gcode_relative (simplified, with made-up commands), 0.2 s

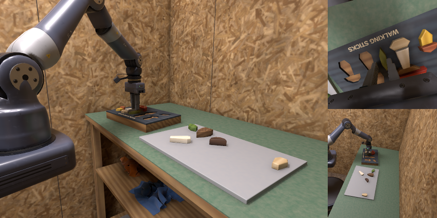R 583 131 78, 1 -1 -100, 17 98 -1, 24. Camera -89 -609 286, 75 62 -22, 64 -77 0

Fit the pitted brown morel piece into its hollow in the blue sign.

G91 G1 X2.0 Y-28.1 Z15.2 A0.0 B0.0 C0.0 S59.3
